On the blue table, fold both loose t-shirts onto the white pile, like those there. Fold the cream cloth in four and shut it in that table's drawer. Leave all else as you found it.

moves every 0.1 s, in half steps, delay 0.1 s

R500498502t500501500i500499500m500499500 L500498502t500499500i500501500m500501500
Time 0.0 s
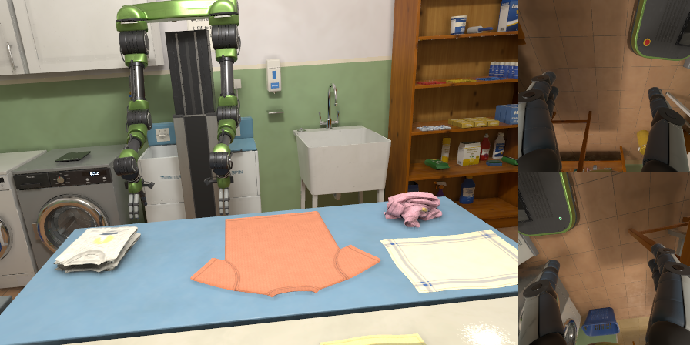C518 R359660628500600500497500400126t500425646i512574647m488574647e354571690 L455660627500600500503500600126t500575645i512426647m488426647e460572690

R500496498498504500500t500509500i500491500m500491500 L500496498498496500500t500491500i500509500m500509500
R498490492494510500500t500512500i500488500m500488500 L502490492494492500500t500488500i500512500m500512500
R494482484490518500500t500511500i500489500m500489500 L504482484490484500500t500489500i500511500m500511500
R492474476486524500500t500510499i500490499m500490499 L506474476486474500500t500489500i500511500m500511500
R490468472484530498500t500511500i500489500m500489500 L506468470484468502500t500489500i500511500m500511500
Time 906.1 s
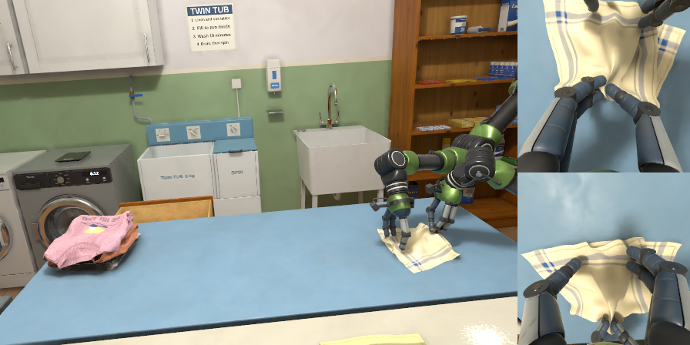C518 R599646506500600502490498599065t500459646i512540647m488540646e678592554 L629639508468594491480503598000t500511646i512495648m488495646e727621478

R503498510500506500500t500497500
R503498512500506500500
R503498514500508500500
R504498517498508500500
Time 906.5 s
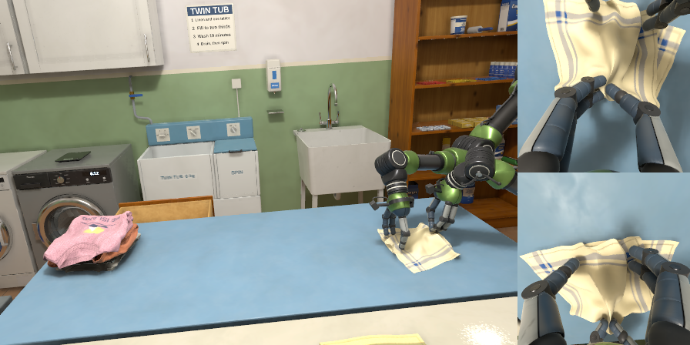C518 R599646507500600502493498600071t500456646i512543647m488543646e679594555 L629639508468594491480503598000t500511646i512495648m488495646e727621478

R504498517498510500500
R504498517498510500500
R502498516500512500500
R503498514500512500500
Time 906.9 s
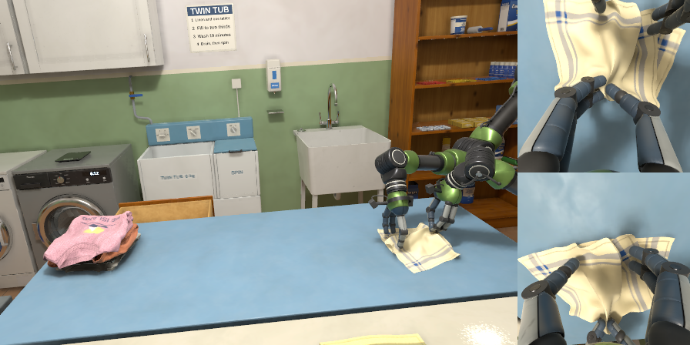C518 R599646510500600501499499600071t500456646i512544647m488543646e681596556 L629639508468594491480503598000t500511646i512495648m488495646e727621478

R503500512500512500500
R503502508498512502500
R504506504
R504508502
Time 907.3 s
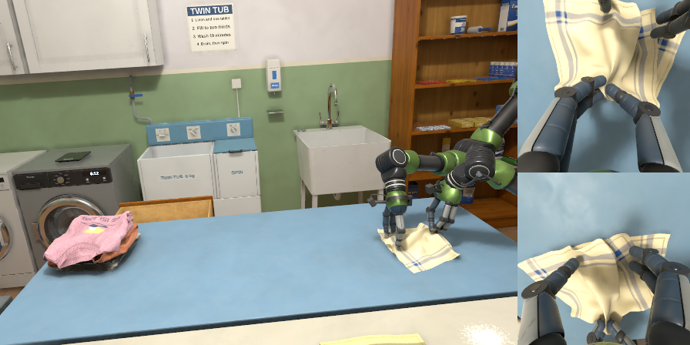C518 R599646512500600501505499600071t500456646i512544647m488543646e682598557 L629639508468594491480503598000t500511646i512495648m488495646e727621478

R502510500500502500500
R502512500
R502512498
R502510498
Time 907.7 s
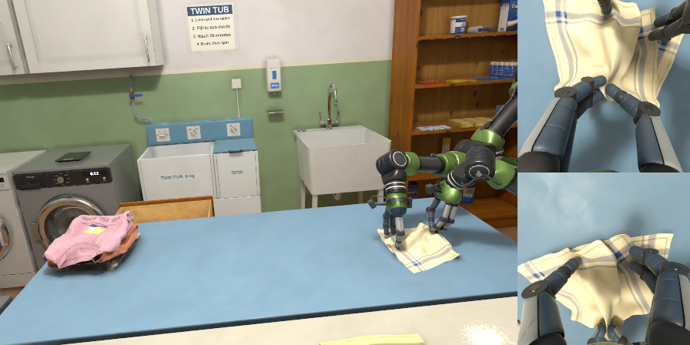C518 R599648512500600501506499600071t500456646i512544647m488543646e682598557 L629639508468594491480503598000t500511646i512495648m488495646e727621478

R502508498
hold
R502502500
hold
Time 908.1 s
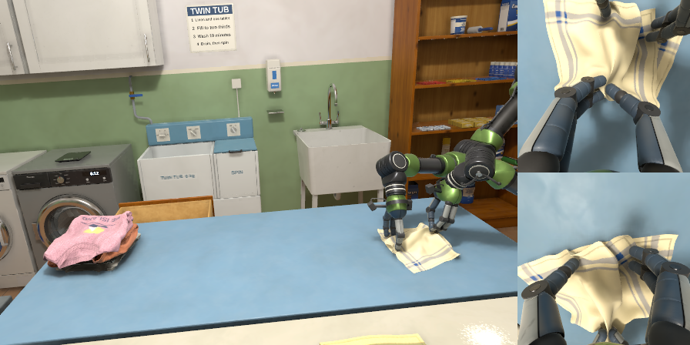C518 R599649511500600501506499600071t500456646i512544647m488543646e682598557 L629639508468594491480503598000t500511646i512495648m488495646e727621478

hold
R502500500
hold
R502502500
hold
R502502500
